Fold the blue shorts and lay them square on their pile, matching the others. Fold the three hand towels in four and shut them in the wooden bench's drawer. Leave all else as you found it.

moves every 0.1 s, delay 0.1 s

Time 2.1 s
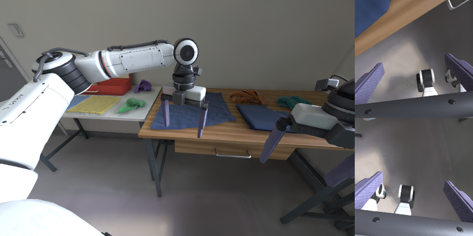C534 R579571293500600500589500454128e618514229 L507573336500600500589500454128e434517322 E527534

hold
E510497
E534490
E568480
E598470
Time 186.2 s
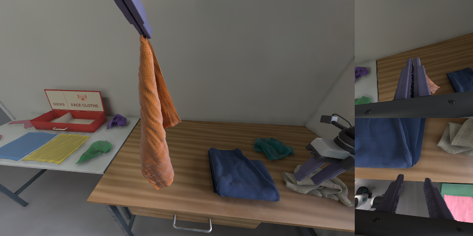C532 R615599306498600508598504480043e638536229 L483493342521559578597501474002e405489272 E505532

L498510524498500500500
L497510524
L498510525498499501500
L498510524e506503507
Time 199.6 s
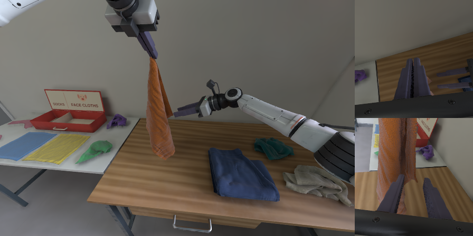C532 R501571378417544536539500592040e590546287 L480508377519567572597500474002e416498286 E505532

hold
hold
hold
hold
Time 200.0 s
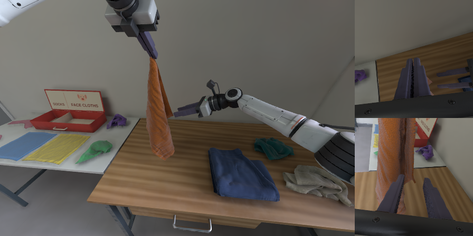C532 R501571378417544536539500592040e590546286 L480508377519567572597500474002e416498286 E505532

hold
hold
hold
hold
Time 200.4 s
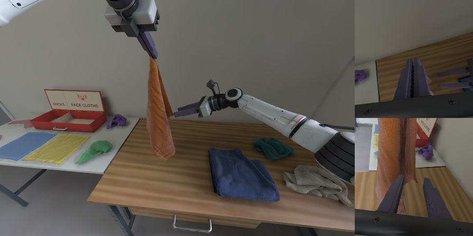C532 R501571378417544536539500592040e590546286 L480508377519567572597500474002e416498286 E505532

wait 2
R497502501
R494504503
R491505505
R491506506
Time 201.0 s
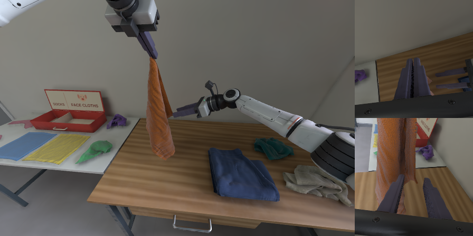C532 R499573379417544536539500592040e587546287 L480508377519567572597500474002e416498286 E505532

R490507506
R490507507
R489507507
R490507506500501500500
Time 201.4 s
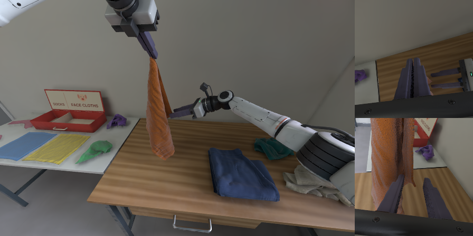C532 R495576382417544535539500592040e581548289 L480508377519567572597500474002e416498286 E505532

R492505505
R495503504
R497502502
hold
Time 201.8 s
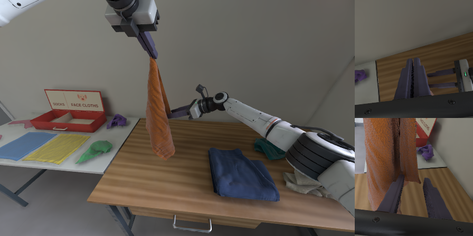C532 R492577383418544536540500592040e577549290 L480508377519567572597500474002e416498286 E505532

hold
hold
hold
hold
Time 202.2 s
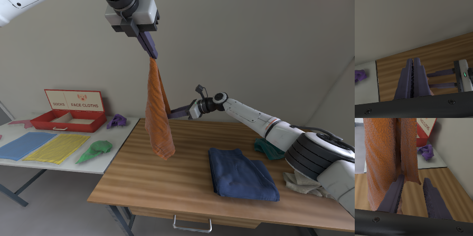C532 R492577384418544536540500592040e577549290 L480508377519567572597500474002e416498286 E505532

R500499500500500500460
hold
hold
hold
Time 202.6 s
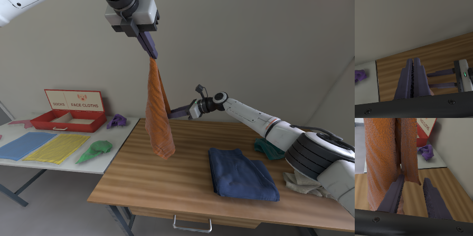C532 R492577384418544536540500592037e577549290 L480508377519567572597500474002e416498286 E505532

hold
hold
hold
hold
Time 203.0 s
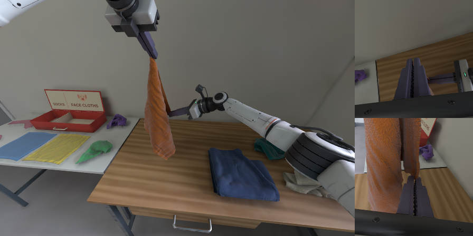C532 R492577384418544536540500592003e577549290 L480508377519567572597500474002e416498286 E505532

hold
hold
R506498498500500497500 L500501500500503503500
R512495495501500493500 L499502499500506506500
